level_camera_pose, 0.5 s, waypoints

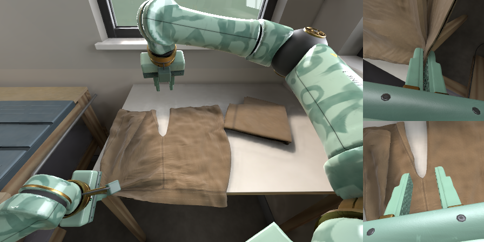R -56 241 439, -6 91 42, 99 -1 16, 33. L -234 451 182, -2 90 43, 0 43 -90, 4. Base. Head -25 42. Camera 473, 0 67 74, 100 0 0
R486560360494591542599499516033 L442613296498590543500543410004 B500500500 E500500

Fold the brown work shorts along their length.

L450613296502590543492543410000 B518496552
